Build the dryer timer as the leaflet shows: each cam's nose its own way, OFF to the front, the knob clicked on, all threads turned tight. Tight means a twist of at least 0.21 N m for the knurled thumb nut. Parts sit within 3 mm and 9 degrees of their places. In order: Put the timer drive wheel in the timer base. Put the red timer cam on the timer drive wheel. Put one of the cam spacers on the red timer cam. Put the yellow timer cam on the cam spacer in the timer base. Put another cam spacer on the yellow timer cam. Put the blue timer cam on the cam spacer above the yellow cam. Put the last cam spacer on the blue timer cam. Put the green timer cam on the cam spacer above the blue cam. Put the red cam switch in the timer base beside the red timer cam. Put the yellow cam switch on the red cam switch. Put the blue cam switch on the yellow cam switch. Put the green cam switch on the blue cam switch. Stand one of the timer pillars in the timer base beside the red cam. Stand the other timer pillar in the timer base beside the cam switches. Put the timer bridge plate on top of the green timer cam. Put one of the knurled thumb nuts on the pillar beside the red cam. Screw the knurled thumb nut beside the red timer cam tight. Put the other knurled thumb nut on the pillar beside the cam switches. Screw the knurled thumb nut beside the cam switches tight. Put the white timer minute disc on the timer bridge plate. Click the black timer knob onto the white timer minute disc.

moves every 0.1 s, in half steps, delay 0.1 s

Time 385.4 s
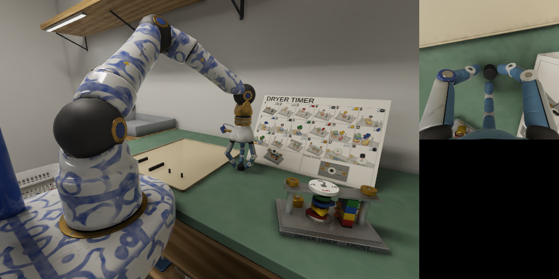C516 R529573418500600500596500528036t500474646i522513646m478513646e463468401

R500502500
Rt500501500
Rt500504500i496498500m504498500
hold
Rt500504500
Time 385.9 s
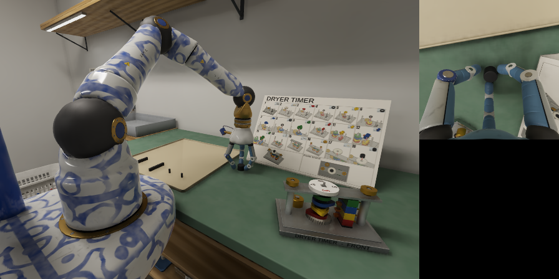C516 R529575418500600500596500528034t500475646i522512646m478512646e463468401

Rt500504500i496498500m504498500
Rt500504500m504498500
Rt500504500i499499500m501499500
Rt500504500i501501500m499501500
